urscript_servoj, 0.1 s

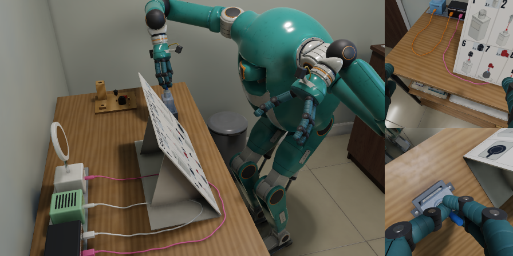R joints 102 77 -59 120 107 -74 24, 445 -119 948, 4 39 -92, 72 63 29, 0, tips 0 -6 145, 12 1 145, -12 9 147. L joints 7 68 68 141 -102 94 -60, 393 434 1056, 79 4 -61, 3 -100 -3, 126, tips 0 75 145, 12 -74 147, -12 -74 147. Torso joints 389. Base. Camera 932 1006 1542, -39 -74 -55, -88 47 -2
servoj([1.7888, 1.3427, -1.0377, 2.0985, 1.8712, -1.2900, 0.4198]) # right
rq_move(255) # right
set_thumb([0.000, -0.006, 0.145]) # right
set_index([0.012, 0.001, 0.145]) # right
set_middle([-0.012, 0.009, 0.147]) # right
servoj([0.1206, 1.1952, 1.1794, 2.4537, -1.7807, 1.6360, -1.0430]) # left
rq_move(0) # left
set_thumb([0.000, 0.075, 0.145]) # left
set_index([0.012, -0.074, 0.147]) # left
set_middle([-0.012, -0.074, 0.147]) # left
set_torso([0.389])
set_base([0.000, 0.000, 0.0000])

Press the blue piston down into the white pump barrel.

servoj([1.7786, 1.3399, -1.0432, 2.1007, 1.8602, -1.2825, 0.4192]) # right
set_thumb([0.000, 0.007, 0.138]) # right
set_index([0.012, -0.006, 0.142]) # right
set_middle([-0.012, -0.007, 0.140]) # right
servoj([0.1209, 1.1965, 1.1781, 2.4530, -1.7812, 1.6354, -1.0423]) # left
